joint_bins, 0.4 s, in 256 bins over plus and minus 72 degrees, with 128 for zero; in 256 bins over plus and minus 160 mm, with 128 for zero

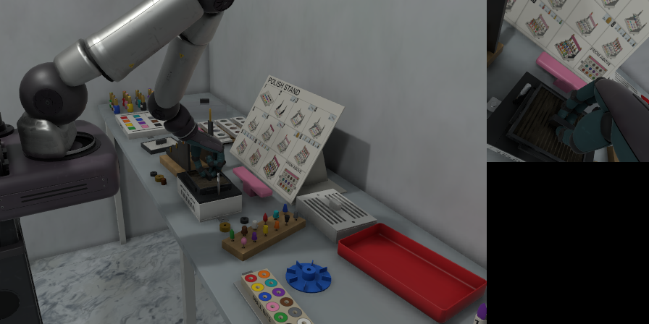R joints 19 57 48 131 48 -57 -47, 424 127 93, 0 0 -100, 100 -7 0, 9, tips 15 34 124, 24 58 125, 6 57 125, -10 40 66, -21 39 60. Torso joints 749. Base. Camera -23 -860 599, 45 80 -40, 87 -49 1

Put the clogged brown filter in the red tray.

128 128 128 128 128 128 128 0 128 133 127 127 126 128 128 126 127 128 128 127 128 128 128 128 128 128 128
